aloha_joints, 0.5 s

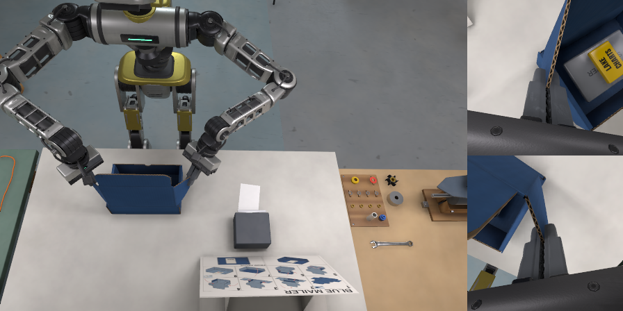R joints 89 33 -88 87 86 -87 9, 516 -139 195, 9 4 -100, 71 -71 4, 2. L joints 67 57 -72 111 69 -56 10, 506 163 179, 47 -40 -79, -69 -73 -4, 2. Torso joints 444. Base. Camera 944 202 1176, -47 10 -88, 3 100 9
[1.168, 0.994, -1.259, 1.941, 1.212, -0.970, 0.178, 0.02, 1.553, 0.574, -1.528, 1.511, 1.505, -1.520, 0.150, 0.02, 0.444, 0.000, 0.000, 0.000]

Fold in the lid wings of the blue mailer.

[1.122, 0.767, -1.301, 2.138, 0.618, -1.418, 1.175, 0.00, 1.533, 0.536, -1.514, 1.626, 1.420, -1.533, 0.938, 0.00, 0.444, 0.000, 0.000, 0.000]
